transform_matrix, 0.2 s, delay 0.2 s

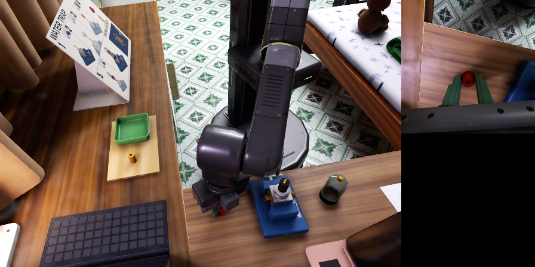R 500 -521 768, 0 0 -100, -1 100 0, 25. Camera 730 -655 1335, -61 26 -75, 45 89 -6
matrix: -1.000 -0.013 -0.003 0.500 -0.013 1.000 0.004 -0.521 0.003 0.004 -1.000 0.768; gripper: 0.025

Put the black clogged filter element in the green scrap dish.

matrix: -1.000 -0.015 -0.002 0.500 -0.015 1.000 0.003 -0.522 0.002 0.003 -1.000 0.778; gripper: 0.041
